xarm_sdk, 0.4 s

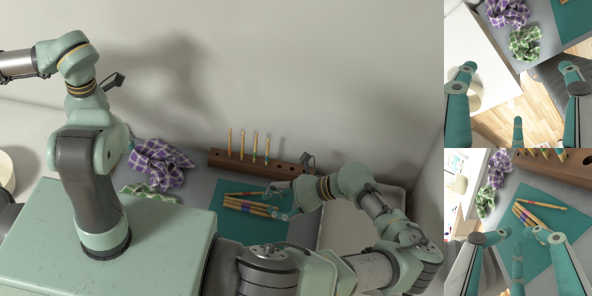R 490 -182 77, 2 79 -61, -1 -61 -79, 24, tips 0 -20 146, 18 10 146, -18 10 146. L 397 217 317, 0 0 -100, 0 -100 0, 142, tips 0 82 147, 71 -41 147, -71 -41 147. Camera -302 -239 1205, 63 15 -76, 24 -97 0
right.set_servo_cartesian([490.1, -182.4, 77.5, -127.9, -0.2, -1.2])
right.set_gripper_position(146)
right.move_thumb(0.0, -20.3, 146.5)
right.move_index(17.5, 9.9, 146.4)
right.move_middle(-17.6, 10.0, 146.4)
left.set_servo_cartesian([396.9, 217.5, 316.9, 180.0, 0.1, 0.0])
left.set_gripper_position(850)
left.move_thumb(0.0, 82.0, 146.6)
left.move_index(71.1, -41.0, 146.5)
left.move_middle(-71.1, -41.0, 146.5)

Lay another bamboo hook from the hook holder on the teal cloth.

right.set_servo_cartesian([493.7, -181.9, 87.3, -129.9, -1.7, 0.9])
right.set_gripper_position(149)
right.move_thumb(0.0, -20.3, 146.6)
right.move_index(17.8, 10.3, 146.5)
right.move_middle(-17.6, 9.8, 146.4)
